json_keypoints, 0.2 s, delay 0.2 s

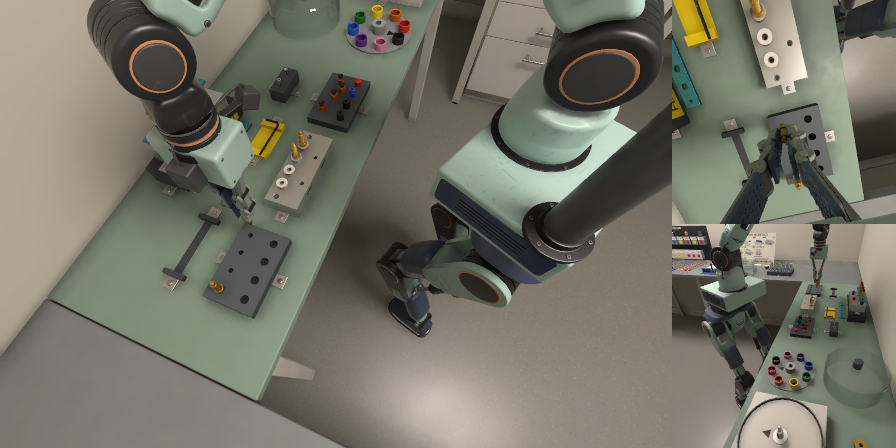R 281 418 971, 0 1 -100, -91 -41 -1, 9. Camera -26 465 1430, 35 -27 -90, -68 -73 -5
{"arm": {"points": [280.8, 416.9, 1091.2, 294.2, 424.5, 971.3, 267.6, 412.4, 971.1]}}

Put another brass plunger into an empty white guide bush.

{"arm": {"points": [314.7, 328.1, 1090.1, 323.8, 333.0, 970.1, 305.6, 324.7, 970.1]}}
